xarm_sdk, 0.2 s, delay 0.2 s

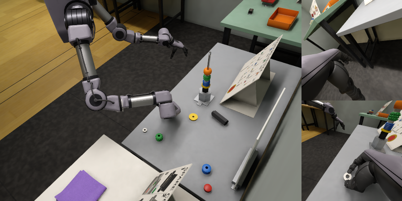R 364 -400 734, -29 31 -91, 81 58 -5, 11, tips 15 23 125, 21 55 125, 5 44 72, -11 40 64, -27 38 58. L 612 171 668, 0 0 -100, -100 0 0, 96, tips 15 12 123, 26 -105 124, 5 -106 125, -16 -106 122, -40 -102 103. Base. Camera 194 -1187 1705, 8 68 -73, 97 -21 -8
right.set_servo_cartesian([363.9, -400.5, 733.7, -176.6, -24.8, 124.4])
right.set_gripper_position(98)
right.move_thumb(15.2, 23.2, 124.6)
right.move_index(21.1, 55.2, 125.4)
right.move_middle(5.0, 43.5, 72.0)
right.move_ring(-11.3, 40.1, 64.1)
right.move_little(-27.2, 38.0, 57.9)
left.set_servo_cartesian([612.3, 171.0, 667.8, -180.0, 0.0, -90.0])
left.set_gripper_position(850)
left.move_thumb(15.0, 12.0, 123.1)
left.move_index(25.9, -105.4, 124.4)
left.move_middle(5.0, -106.2, 125.3)
left.move_ring(-16.1, -106.3, 121.7)
left.move_little(-39.7, -102.0, 103.2)
base.move(0.0, 0.0, 0.0)

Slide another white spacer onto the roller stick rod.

right.set_servo_cartesian([378.4, -399.9, 781.8, -176.8, -24.8, 123.0])
right.set_gripper_position(4)
right.move_thumb(16.7, 32.5, 122.9)
right.move_index(20.7, 48.8, 123.2)
right.move_middle(5.0, 43.5, 67.3)
right.move_ring(-11.4, 40.1, 59.8)
right.move_little(-27.2, 38.0, 55.2)
left.set_servo_cartesian([612.7, 171.4, 667.8, -180.0, 0.0, -90.0])
